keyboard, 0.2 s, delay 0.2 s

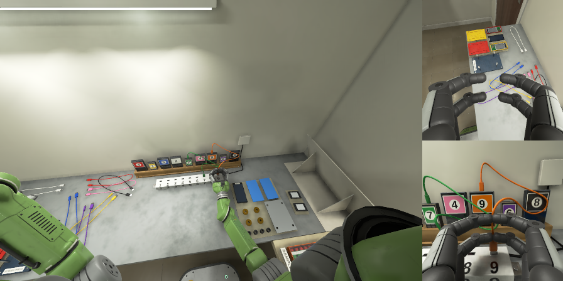R 42 717 494, -12 -9 99, 99 0 12, 0, tips 18 -6 130, 18 6 130, -18 7 131, -18 -7 131. L -633 478 149, -64 77 7, 11 0 99, 20, tips 18 18 131, 18 -18 130, -18 -18 130, -18 18 130. Base. Camera 806, 0 69 72, 100 0 0

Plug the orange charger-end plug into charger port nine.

R> f6 thumb 0 5 -5 index 0 -6 -8 middle 0 -6 -8 ring 0 6 -8 L> x1
